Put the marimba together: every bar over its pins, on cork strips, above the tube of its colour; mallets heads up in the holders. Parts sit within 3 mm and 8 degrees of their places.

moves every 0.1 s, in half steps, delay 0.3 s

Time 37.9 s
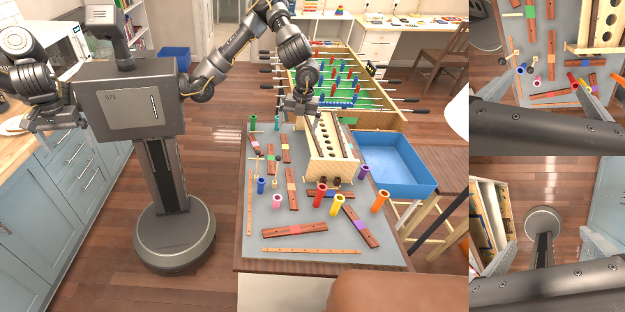C542 R377621394500600500401500484110e313548398 L556637438500600500595500468110e530547495

L466514483e529530505
L450542475e540542495
L440562469500500500460e539540478
L433572468500500500460
L433574468500500500460
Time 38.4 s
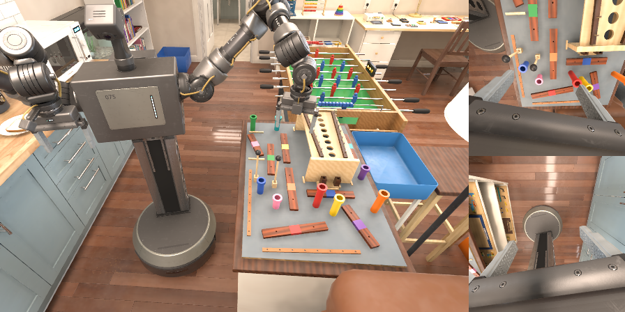C542 R377621394500600500401500484110e313548398 L552636437500600500595500468110e532549496

L437580470501500503460
L444582473499500502472
L453590478
L462594481
L476592486
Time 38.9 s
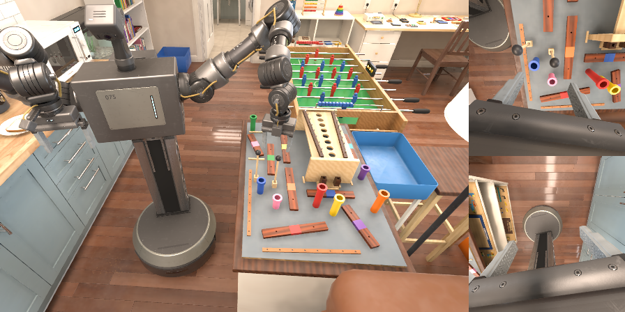C542 R377621394500600500401500484110e313548398 L536654429501600500595500468070e541558486

L484584491500500500500
L492564498
L496540500
L500518500
hold
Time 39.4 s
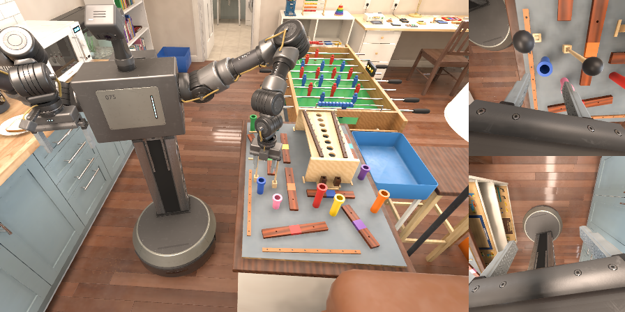C542 R377621394500600500401500484110e313548398 L527679425500600500595500468056e548571467

hold
hold
hold
L497514501
L496528503
